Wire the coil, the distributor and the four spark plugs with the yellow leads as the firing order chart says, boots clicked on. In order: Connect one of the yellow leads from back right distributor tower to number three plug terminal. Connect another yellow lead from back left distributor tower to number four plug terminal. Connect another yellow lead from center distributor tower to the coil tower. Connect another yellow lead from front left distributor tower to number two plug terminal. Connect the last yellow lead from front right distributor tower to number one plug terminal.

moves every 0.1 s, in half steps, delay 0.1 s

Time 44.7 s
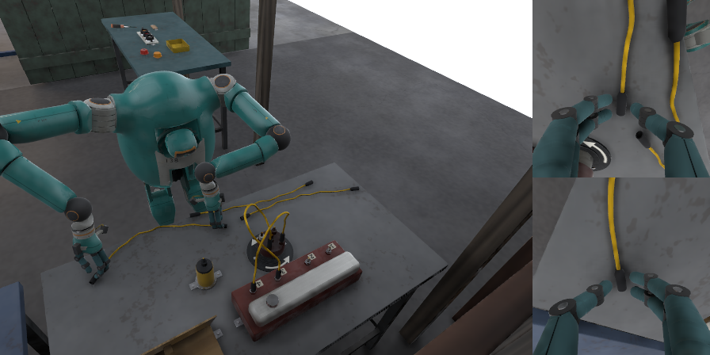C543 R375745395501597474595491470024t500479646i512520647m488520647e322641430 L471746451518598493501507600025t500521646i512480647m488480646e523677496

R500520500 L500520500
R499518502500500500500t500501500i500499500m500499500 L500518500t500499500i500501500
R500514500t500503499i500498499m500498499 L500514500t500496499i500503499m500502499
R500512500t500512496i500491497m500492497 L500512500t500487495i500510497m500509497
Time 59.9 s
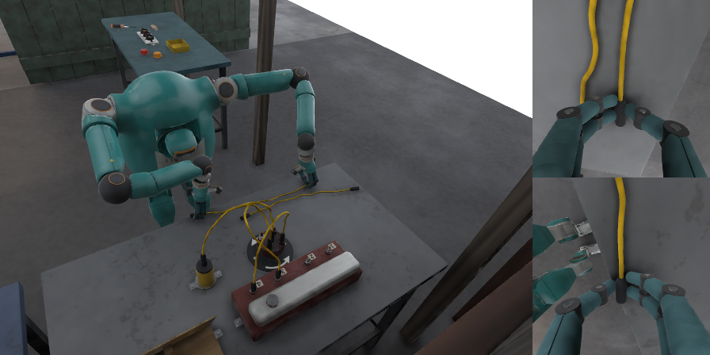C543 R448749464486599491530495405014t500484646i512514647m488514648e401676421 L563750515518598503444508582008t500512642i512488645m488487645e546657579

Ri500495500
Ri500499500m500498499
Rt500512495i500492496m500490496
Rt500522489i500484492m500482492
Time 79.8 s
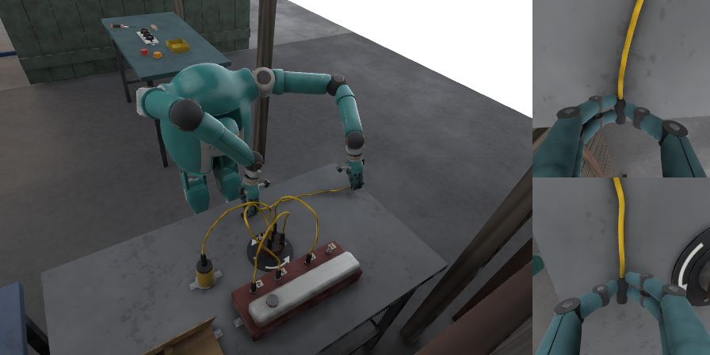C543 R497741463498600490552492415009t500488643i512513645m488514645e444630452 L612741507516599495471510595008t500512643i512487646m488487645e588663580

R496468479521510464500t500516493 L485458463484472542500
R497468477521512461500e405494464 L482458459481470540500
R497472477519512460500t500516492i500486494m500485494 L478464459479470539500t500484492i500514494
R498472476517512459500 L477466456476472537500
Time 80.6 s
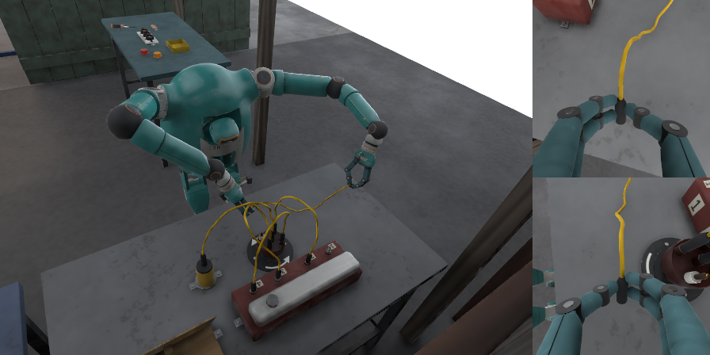C543 R497728454555583511532492406009t500488644i512513645m488514646e405634440 L602724488469586460430508571008t500512644i512487646m488487645e588667579

R500482472514512457500e410574486 L470476445465476531500
R500484472511512458500e416580492 L469478442465476528500
R502486473509510457500t500519490i500484493m500483493e421594500 L470482445464476525500t500483492i500516494m500514494
R502488473508510456500t500518491i500485494m500484493e426598507 L468482444462476524500t500480490i500518492m500517493
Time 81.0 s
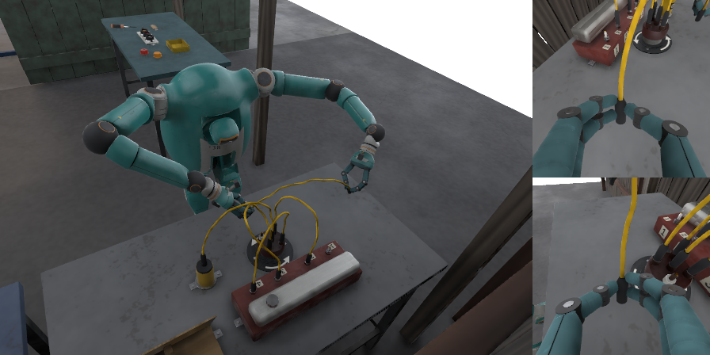C543 R498724448579560513521493403009t500488644i512513645m488514646e387651438 L595719475462565434417508555008t500512643i512487646m488487645e588673582

R500490472506512455500e443590510 L469484442461474523500t500477488i500520491m500519492
R502490478506512455500t500520489i500483493m500482492e459580510 L469490442460472520500t500480490i500517492m500516493
R502490473504514458500t500523487i500481491m500480491 L469490442460470516500t500478488i500519491m500518491e483576506
R505492473504516463500t500518491i500485494m500484493 L468490437465470512500t500477487i500521490m500519491e478584494
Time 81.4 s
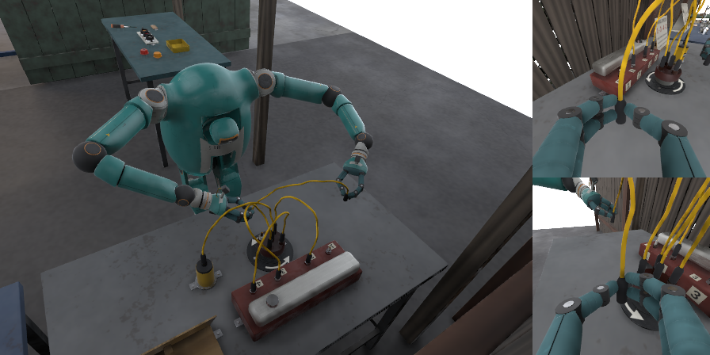C543 R499720442595531507510492401008t500488644i512513646m488514646e378667440 L589715462469537412407507536008t500512643i512487646m488488646e585685584

R511488469502518473500t500516492i500486494m500485494 L463486422474474508500e486550464
R513488466500520484500 L456488406485480505500t500479489i500519492m500518492e500502433
R516484465500514493500 L453490400493484500500t500478488i500519491
R518490466 L454500401500488500500t500477487i500521490m500519491
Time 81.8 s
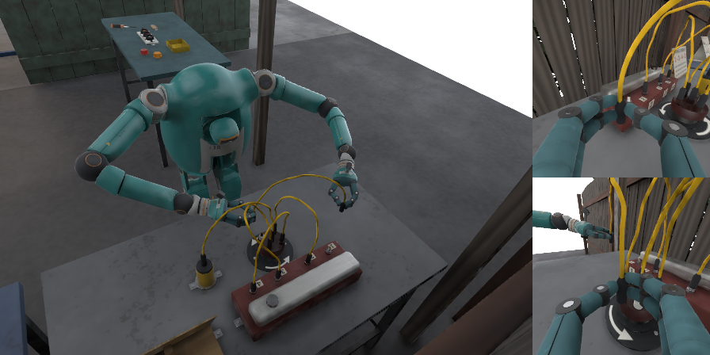C543 R501717435599514494495492400008t500488644i512513646m488514646e378674441 L580712444484521403402507518008t500512643i512487646m488488646e584688571

R518492474500502500500 L462504419500488500500
R515498483 L475508441500484500500
R514498488 L482512452500482500500
R514498488 L484512453503482499500
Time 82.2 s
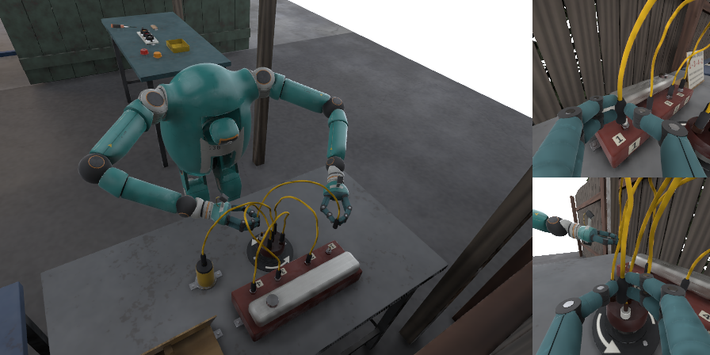C543 R505716430599514493494492401008t500488644i512513646m488514646e381675440 L573712427494520402401507508008t500512643i512487646m488488645e584674553

R518502490 L481524454503480499500t500479489i500519491m500518492
R520506491 L484528456501478498500t500483492i500515493m500514494
R516510496 L488532470502484501500t500481490i500518492m500516493
R513510498 L495522485t500481491i500517493
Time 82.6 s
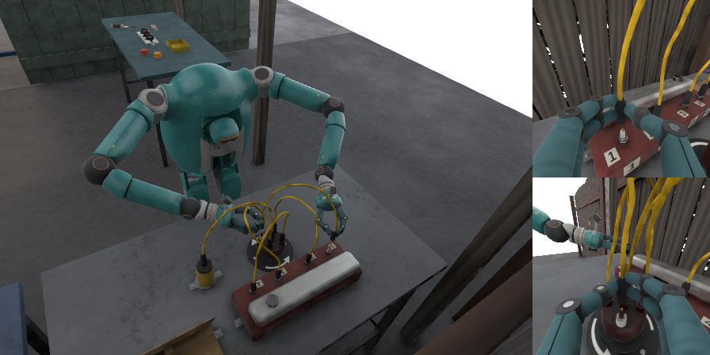C543 R508716428599514493494492401008t500488644i512513646m488514646e384676439 L570717419506520402400507495008t500512643i512487646m488488646e579671541

L499512497500498500500t500484493i500514494m500513495
R502502501 L498504499
hold
hold
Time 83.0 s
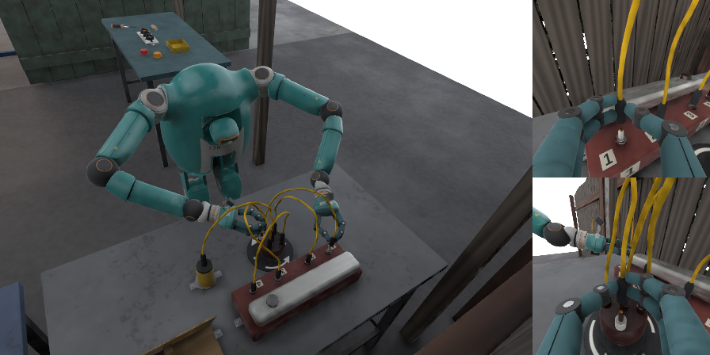C543 R510717428599514493494492401008t500488644i512513646m488514646e385677439 L569719417509520403401507492008t500512644i512487646m488488646e578673538

hold
hold
R500502500 L501502503
R497506501 L501506503503500499500
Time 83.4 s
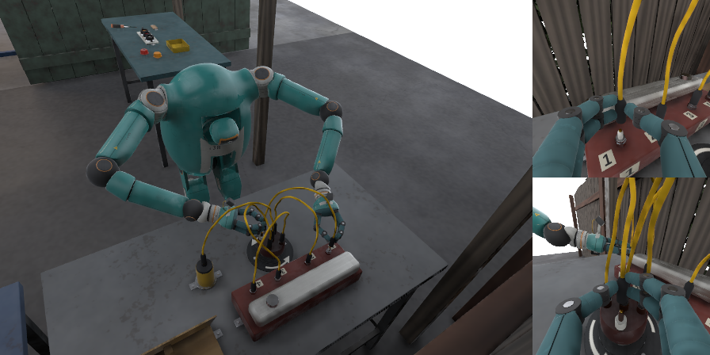C543 R510718428599514493494492401008t500488644i512513646m488514646e385677439 L569720417509520403401507492008t500512644i512487646m488488646e578673539

R497510501501500503500 L501510503504500500500
R497510501 L501510503504500500500
R496508500501500503500 L501512503503500502500
R495510501501500503500 L501512503503500502500
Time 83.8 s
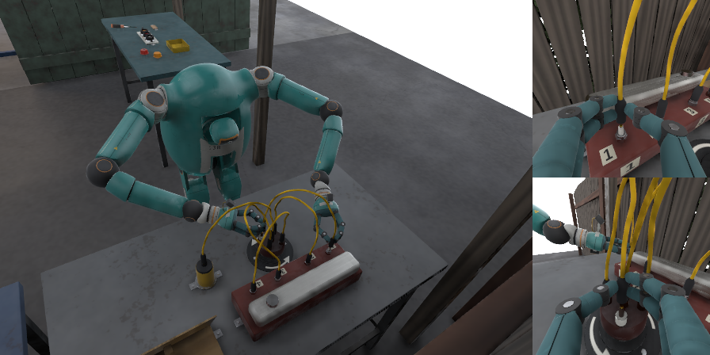C543 R509720428599515493494492400008t500488644i512513646m488514646e385677439 L570722417509523403401507492008t500512644i512487646m488488646e578672538

R497510501 L501512503
R500512500 L502510501503500499500
R502512501 L500512500
R502510501 L501510498
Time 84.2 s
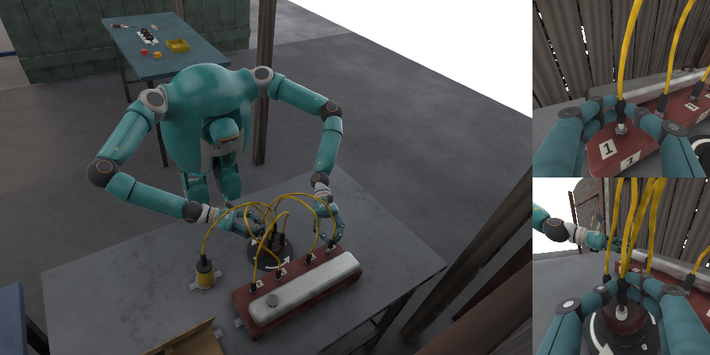C543 R509722428598516493494492400008t500488644i512513646m488514646e385678439 L570724418509525404401507492008t500512644i512487646m488488646e577673538

R500510500 L501512498
R500510500 L500510500
R500512500 L498512499
R501512498 L501512498
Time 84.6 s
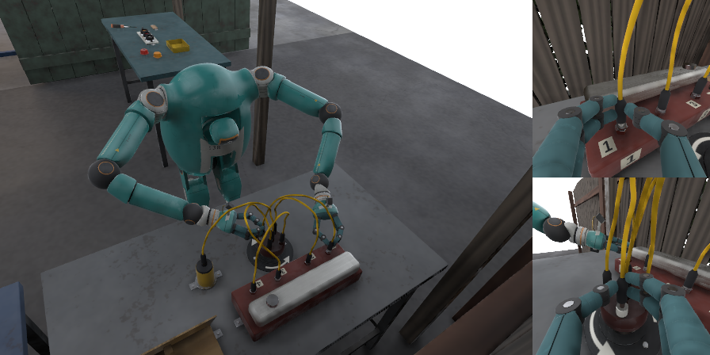C543 R509724428598516493494492400008t500488644i512513646m488514646e386680439 L570726417509525404401507492008t500512644i512487646m488488646e577675538

R502514501 L500516500t500482491i500515493m500514493
R502516501t500518491i500485494m500484493 L500518500t500480489i500518492m500516492
R500518500t500520489i500483492m500482492 L500522500t500477487i500520491m500518491
R500520500t500523487i500481491m500480491 L501522498t500476486i500521490m500519491
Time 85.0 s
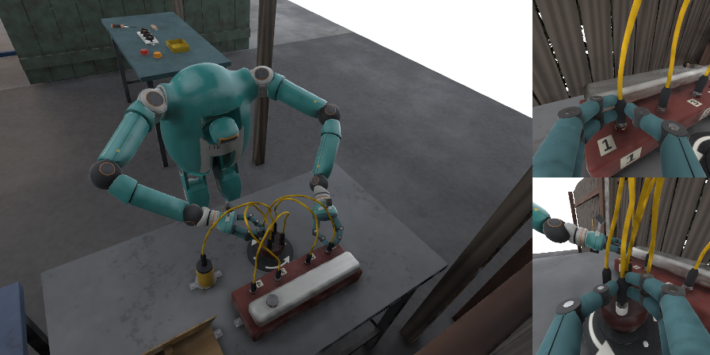C543 R509726428599515492494492401008t500488644i512513646m488514646e386681440 L569727417509524403401507492008t500512644i512487646m488488645e576677538

R502520501t500524487i500480491m500479491 L500524500502500501500t500477487
R503524499m500479490 L502528501
R501528498 L503532499
R501532498 L501536498
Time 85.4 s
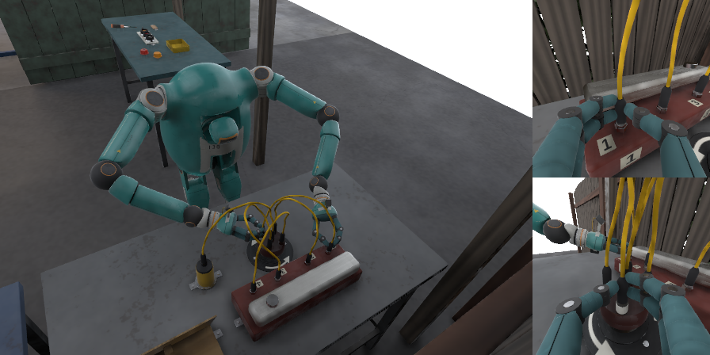C543 R509726428599514492494491401008t500489643i512513646m488514646e387681440 L569728417510523403401507492007t500512643i512487646m488488645e576678538

R501536498 L501538498
R503500495502500501500 L505506496502500501500
R504496498502500504500 L504504498503500502500
hold
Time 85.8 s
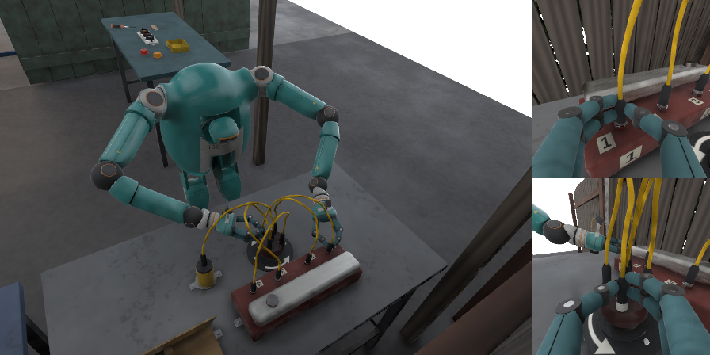C543 R509727428599515492494492401008t500489643i512513646m488514646e387682440 L569729417509523403401506492007t500512643i512487646m488488645e576678538

hold
hold
hold
R502498501501500503500 L501506498503500499500
R502496501 L501504498
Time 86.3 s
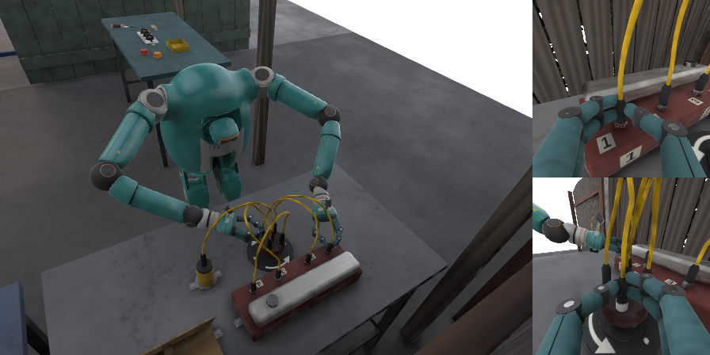C543 R509727428599515492494492401008t500489643i512513646m488514646e386682440 L569729417509524403401507492007t500512643i512487646m488488645e577678538

L503504499502500501500
hold
hold
R500500500500500500500
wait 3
Rt500522488i500481491m500480491 Lt500485493i500512495m500512495
R502500501t500512494i500489495m500488495 L501506498t500497499i500502499m500502499
R502498501t500498500i500501499m500500499 Lt500501500i500499500m500499500
Rt500491502i500506501m500506501 Lt500502500i500498500m500498500
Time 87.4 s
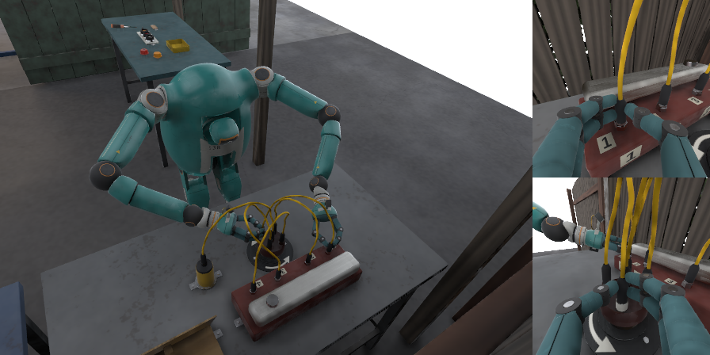C543 R509727428598517492493492401010t500487644i512514646m488514646e386681440 L569729418509524403401507492010t500513644i512486646m488486646e577677538

Rt500490502i500507501m500506501 Lt500503500i500497500m500497500
R500504500500500500500t500491502m500506501
Rt500497500m500503500 Lt500502500i500498500
Ri500501500m500501500
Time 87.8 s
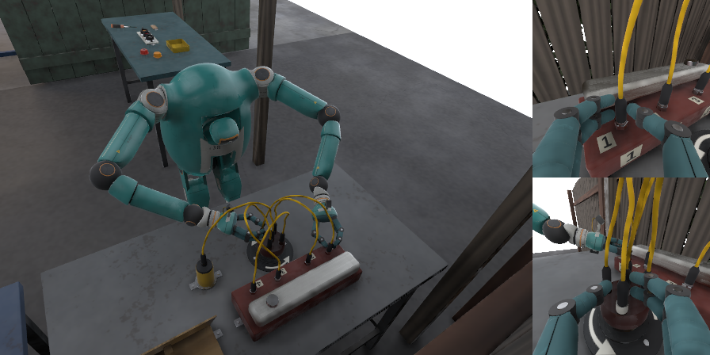C543 R509726428598516492493492401026t500478646i512520646m488521647e386681440 L570729417509525404401507492016t500516644i512483646m488484646e576677538

R497502501t500501500m500499500 L501498503
R490498501 L499494509t500501500i500499500m500498500
R480490502 L498490522t500502501i500498500
R463480504 L496480537t500503501m500497500
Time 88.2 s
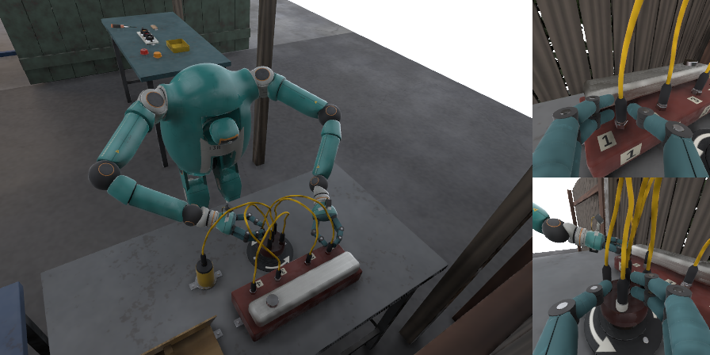C543 R508726428598516492494492401025t500479646i512520646m488520647e385681440 L569728419509525404401507492018t500517644i512482646m488483646e577677538

R448472506 L495472551m500498501
R436468506 L493466563t500502501
R431466506500498500500t500494500i500507500m500507500 L493466570t500509501i500492501m500492501
R429466506t500487500i500513500m500513500 L492468572t500515501i500486501m500487500
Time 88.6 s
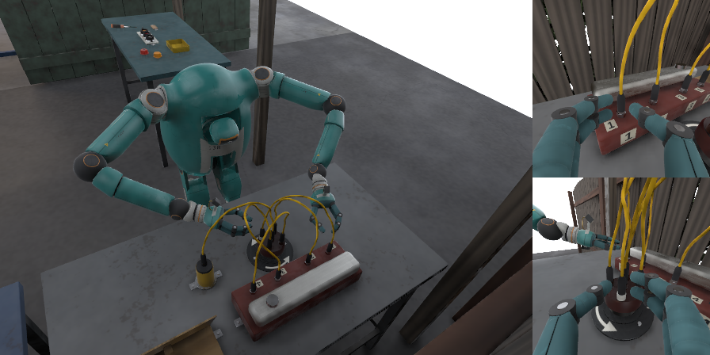C543 R496719429598517492493492401025t500478646i512520646m488520647e375675442 L568722430509525404401507492023t500520645i512480646m488480647e582670546

R429468506 L493468570m500488500
R429470506 L493470570
R433472507 L493474566
R443478506 L494478557
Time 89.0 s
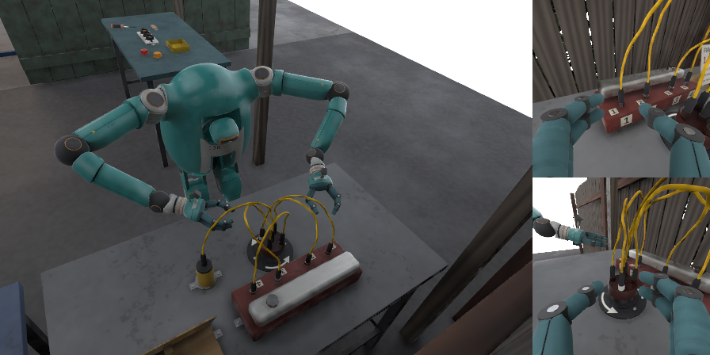C543 R480712430598517492494492401049t500466646i512533647m488532647e363664447 L567715446510525404401507492049t500534646i512468647m488468647e586662559

R457484502 L497484545
R471492501 L500490528
R486496501 L498496515
R495498501
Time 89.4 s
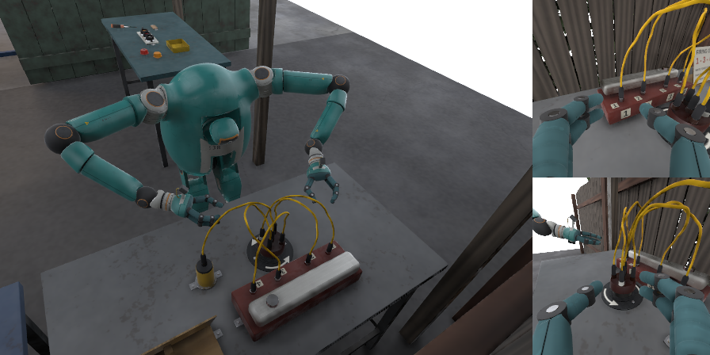C543 R472709431598517493494492400050t500466646i512533647m488533647e355657453 L566712454509525404401507492050t500534646i512467647m488467647e588658569

hold
hold
hold
hold
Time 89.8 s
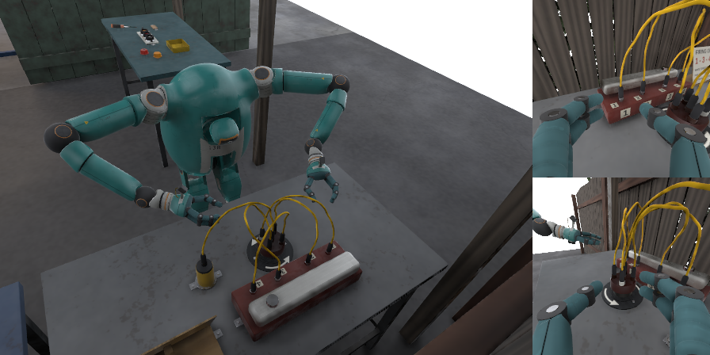C543 R472709431598516493494492400050t500466646i512533647m488533647e355657453 L566712455509525404401507492050t500534646i512467647m488467647e588658569

hold
hold
hold
hold
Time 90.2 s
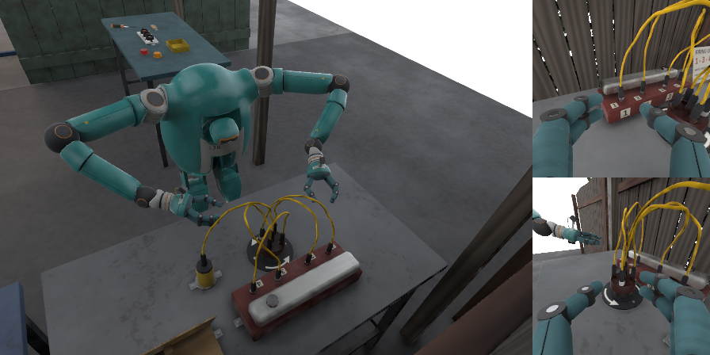C543 R472709431598516493494492400050t500466646i512533647m488533647e355657453 L566712455509525404401507492050t500534646i512467647m488467647e588658569

done
